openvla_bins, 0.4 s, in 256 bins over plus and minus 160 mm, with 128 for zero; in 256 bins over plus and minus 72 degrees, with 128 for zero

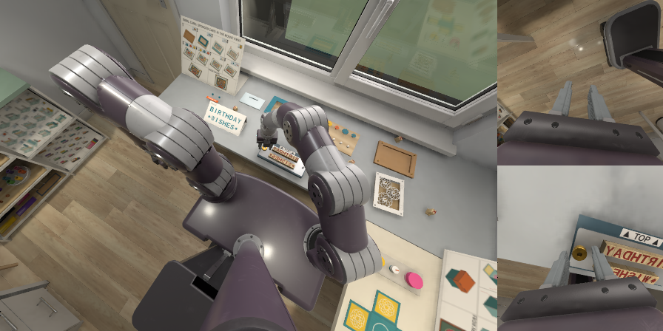R 87 -100 872, 0 36 93, 100 6 -3, 43. L -331 -5 748, 0 37 93, 49 81 -32, 32. Base. Camera 822, 0 -36 -93

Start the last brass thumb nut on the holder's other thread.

180 107 95 128 133 142 117 128 128 128 128 128 128 86 128 128 128
